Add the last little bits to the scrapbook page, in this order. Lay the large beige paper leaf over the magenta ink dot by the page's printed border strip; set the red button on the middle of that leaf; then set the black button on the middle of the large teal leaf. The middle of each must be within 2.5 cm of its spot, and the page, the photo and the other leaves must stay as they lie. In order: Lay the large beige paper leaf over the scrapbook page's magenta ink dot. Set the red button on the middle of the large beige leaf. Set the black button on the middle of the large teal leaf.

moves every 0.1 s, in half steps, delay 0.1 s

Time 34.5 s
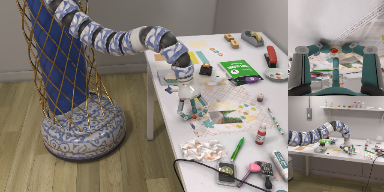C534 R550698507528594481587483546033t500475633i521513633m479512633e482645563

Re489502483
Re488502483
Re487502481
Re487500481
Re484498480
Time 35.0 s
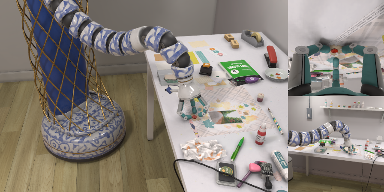C534 R550698507528594482587483546033t500475633i521513633m479512633e482645563

Re484498480
Re484496480
Re482494479
Re482492479
Re482490479
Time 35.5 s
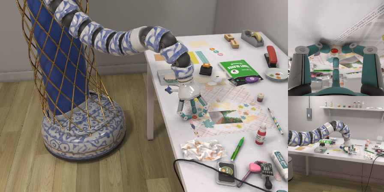C534 R550698507528594482587483546033t500475633i521513633m479512633e482645563

Re480488480
Re480484480
Re481482481
Re481478481
hold
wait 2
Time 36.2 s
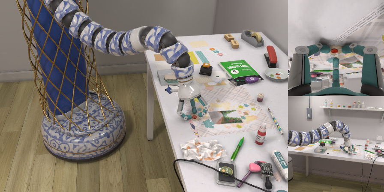C534 R550698507528594482587483546033t500475633i521513633m479512633e482645563

hold
hold
Re484454491
hold
hold
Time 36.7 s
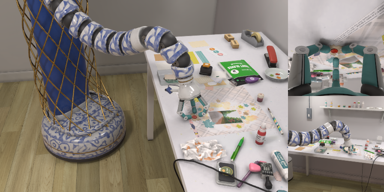C534 R550698506527594482588483545033t500475632i521513633m479512633e481642562

R501496504
Re501474508
R501496502i501500500e507476513
Re511470517
Re514464521
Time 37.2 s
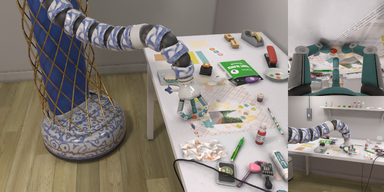C534 R550698507527594482587484546032t500476632i521513632m479512633e481639562

R501492502t500499502
R501502497500500500500t500496505i505500504m499501499
Rt500494506i506500505
R501502497t500493506i507500505
Rt500493505i507500505
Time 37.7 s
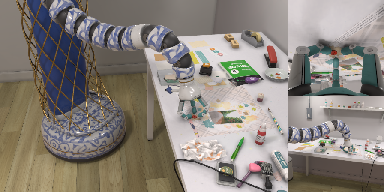C534 R550698507525595483587485546030t500478630i519512630m478513632e482639561

R501506502t500493505
Rt500493505i507501505
Rt500493505
Ri507502504
Rt500493504i508503504
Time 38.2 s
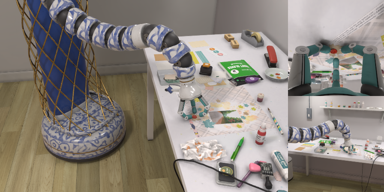C534 R551698507526595483587485546033t500476632i521511632m478513632e482638561

hold
Rt500492504i508504504
hold
Ri508504504
R497510503i508504504
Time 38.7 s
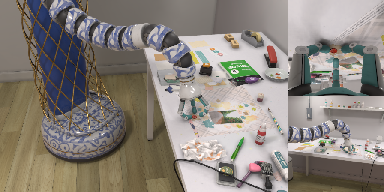C534 R551698507526595483587485547034t500475633i522511632m478513632e482638561

Ri508504504
hold
Ri508504504
hold
hold
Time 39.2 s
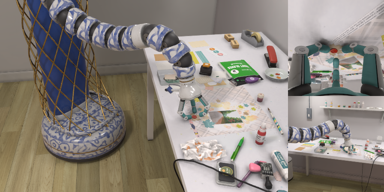C534 R551698507526595483587485547035t500474633i522512632m478513632e482638561

Ri507504504
hold
hold
hold
hold
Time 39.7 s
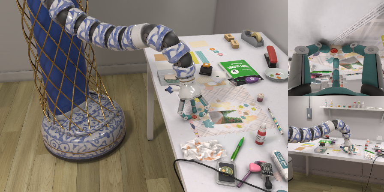C534 R551698507526595483587485547035t500474633i522513633m478513632e482638561

hold
hold
hold
hold
Rt500494503
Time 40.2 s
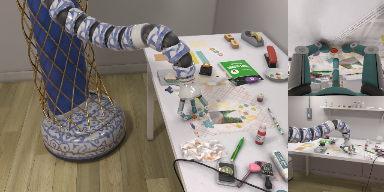C534 R551698507526595483587485547035t500474633i522513633m478513632e482638561

hold
hold
hold
Rt500495503i507503504
hold
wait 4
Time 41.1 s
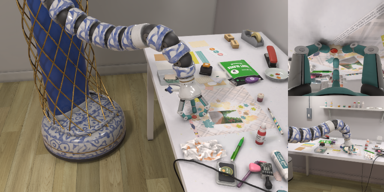C534 R551698507526595483587485547036t500474633i522513632m478513632e482638561

hold
hold
Rt500496503
Ri506503505
hold
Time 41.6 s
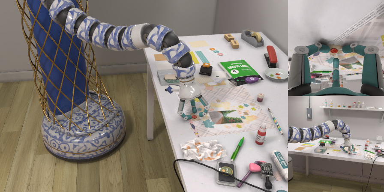C534 R551698507526595483587485547035t500474633i522513633m478513632e482638561

hold
hold
Rt500496503
Ri506502504
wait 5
Rt500497503
hold
hold
hold
Rt500496502
hold
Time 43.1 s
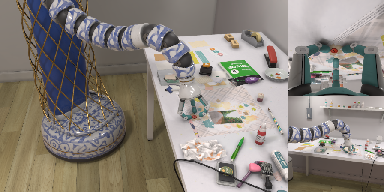C534 R551698507526595483587485547035t500474633i522513633m478513632e482638561

hold
Rt500497502
Ri506501503
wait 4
Rt500497502
hold
hold
Re503522508
Ri506500504
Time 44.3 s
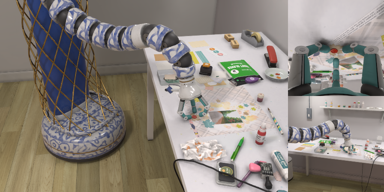C534 R551698507526595483587485547035t500474633i522513633m478513632e482639561

Re506528506
hold
hold
Re501522504
hold
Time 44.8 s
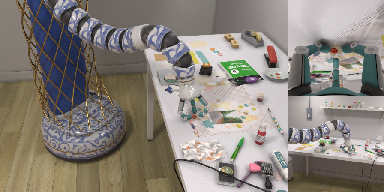C534 R550698507526595483587485547035t500474633i522513633m478513632e483641561

hold
Rt500498502e496520501
hold
hold
hold
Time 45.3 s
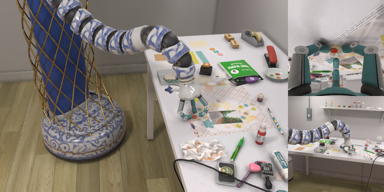C534 R551698507526595483587485547035t500474633i522513633m478513632e483643561

hold
Re494514496
Re492512494
Ri505500503e492512494
Re491510493
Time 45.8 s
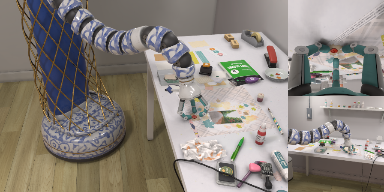C534 R551698507526595483587484547035t500474633i522513633m478513632e483643561

Rt500499501e491508493
Re489506493
Re488504491
Re487500492
Re487496494
